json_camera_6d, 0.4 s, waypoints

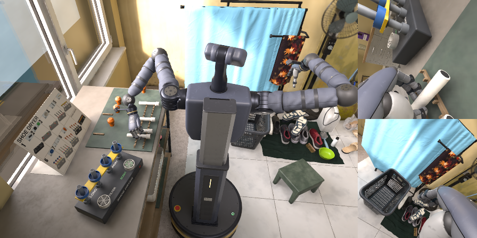R 681 -236 1452, 1 72 70, 11 -69 71, 96, tips 15 -12 123, 21 106 124, 4 106 125, -13 107 122, -28 104 102. L -232 98 1441, 42 68 60, 10 -69 71, 17, tips 15 -30 124, 23 -62 125, 6 -62 125, -10 -40 60, -21 -40 54. Base. Camera 1113, -1 -72 -70
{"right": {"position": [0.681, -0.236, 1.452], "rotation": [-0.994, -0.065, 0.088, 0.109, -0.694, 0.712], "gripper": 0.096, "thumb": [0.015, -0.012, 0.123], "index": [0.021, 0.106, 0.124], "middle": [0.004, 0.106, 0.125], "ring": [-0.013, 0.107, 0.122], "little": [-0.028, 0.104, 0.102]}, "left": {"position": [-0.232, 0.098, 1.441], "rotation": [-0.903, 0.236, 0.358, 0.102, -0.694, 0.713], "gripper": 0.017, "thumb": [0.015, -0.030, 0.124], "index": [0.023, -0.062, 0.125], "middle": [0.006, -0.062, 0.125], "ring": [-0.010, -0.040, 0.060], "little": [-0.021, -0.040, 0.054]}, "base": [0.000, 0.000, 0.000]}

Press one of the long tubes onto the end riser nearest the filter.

{"right": {"position": [0.682, -0.236, 1.452], "rotation": [-0.994, -0.066, 0.087, 0.108, -0.694, 0.712], "gripper": 0.096, "thumb": [0.015, -0.012, 0.123], "index": [0.021, 0.106, 0.124], "middle": [0.004, 0.106, 0.125], "ring": [-0.013, 0.107, 0.122], "little": [-0.028, 0.104, 0.102]}, "left": {"position": [-0.271, 0.064, 1.379], "rotation": [-0.959, 0.207, 0.195, 0.023, -0.628, 0.778], "gripper": 0.002, "thumb": [0.016, -0.043, 0.121], "index": [0.022, -0.055, 0.123], "middle": [0.006, -0.055, 0.123], "ring": [-0.010, -0.041, 0.057], "little": [-0.021, -0.041, 0.052]}, "base": [0.000, 0.000, 0.000]}
